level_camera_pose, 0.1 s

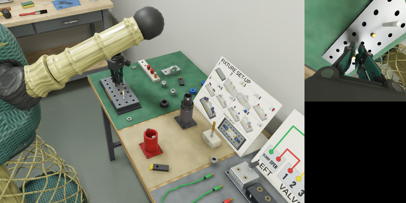R -198 963 1291, 0 100 -1, -56 -1 -83, 11. Camera 1894, 0 66 75, 100 0 0
R451741573500600499444499417011

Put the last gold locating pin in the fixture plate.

R450743573500600499444499417000
